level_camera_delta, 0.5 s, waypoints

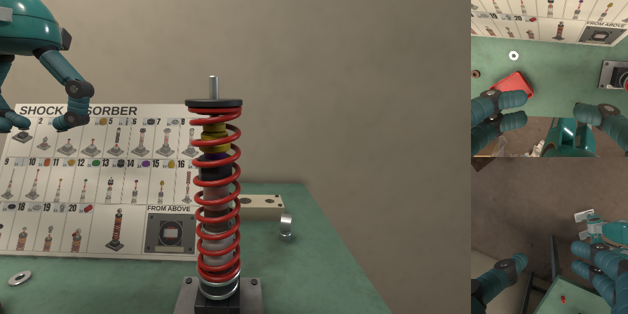R 364 -16 -160, 0 100 0, -87 0 -49, 46, tips 0 -32 145, 12 31 146, -12 31 147. L -239 46 262, 0 100 -1, 100 0 -2, 43, tips 0 31 130, 12 -29 131, -12 -29 131. Base. Head 46 17. Camera 291, 0 29 96, 100 0 0

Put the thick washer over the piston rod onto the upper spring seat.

R500500500500500500501t500500500i500501500m500500500 L401666516501456501499t500499499i500499500m500500500 B500500500 E500500
